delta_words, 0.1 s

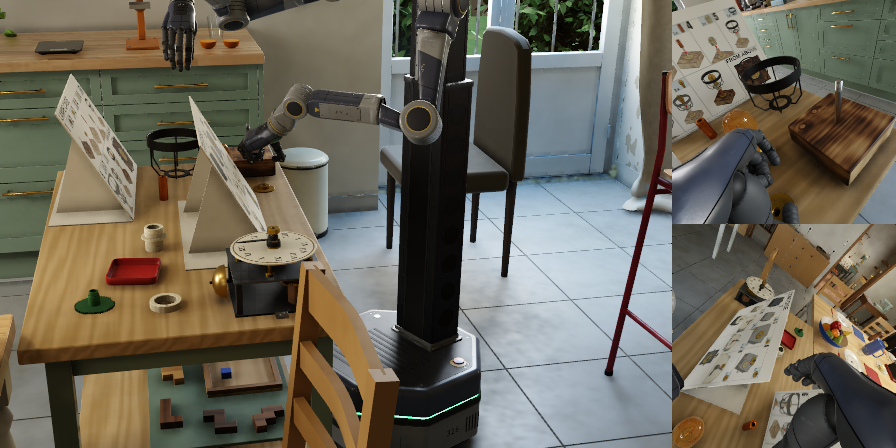R -353 440 2199, 0 100 0, 4 0 -100, 96, tips 15 -12 123, 21 106 124, 4 106 125, -13 107 122, -28 104 102. L -181 712 2253, 7 93 37, 99 0 -16, 29, tips 16 -17 107, 16 -78 108, 6 -44 74, -10 -40 66, -22 -39 60. Base. Camera 1576, 0 36 93, 100 -1 0

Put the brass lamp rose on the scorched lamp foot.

R right 0 tipaway 0 L left 1 up 10 near 7 ccw 7 open 1t500500500i500500500m500500499l501500499 B500500500
